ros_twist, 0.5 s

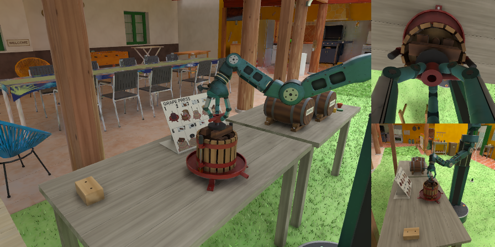R 476 -437 271, 1 2 -100, -100 5 -1, 30, tips 0 -24 152, 18 11 151, -22 13 151. Base. Camera 1059 446 619, -41 -85 -34, -90 44 -1

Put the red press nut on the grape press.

twist: {linear: {x: 0.003, y: 0.001, z: 0.000}, angular: {x: 0.00, y: 0.00, z: 0.00}}
gripper: {position: 0.037}
thumb: {thumb_x: 0.002, thumb_y: -0.065, thumb_z: 0.031}
index: {index_x: 0.068, index_y: 0.033, index_z: 0.044}
middle: {middle_x: -0.079, middle_y: 0.050, middle_z: 0.056}
cmd_vel: {linear: {x: 0.000, y: 0.000}, angular: {z: 0.000}}
